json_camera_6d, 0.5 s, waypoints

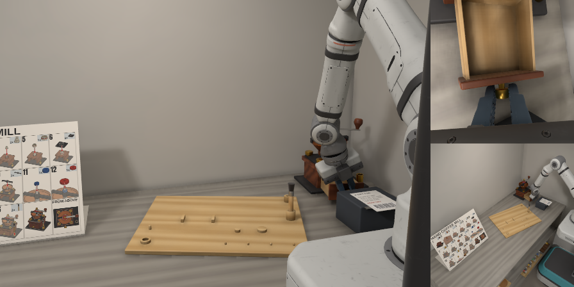R 372 135 1177, 41 78 47, 90 -43 -6, 17. Base. Camera 488, -3 -97 -26
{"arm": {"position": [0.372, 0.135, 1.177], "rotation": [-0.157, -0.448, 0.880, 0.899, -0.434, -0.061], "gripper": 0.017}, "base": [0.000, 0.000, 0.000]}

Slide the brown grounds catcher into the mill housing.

{"arm": {"position": [0.377, 0.130, 1.194], "rotation": [-0.223, -0.443, 0.868, 0.893, -0.449, 0.000], "gripper": 0.010}, "base": [0.000, 0.000, 0.000]}
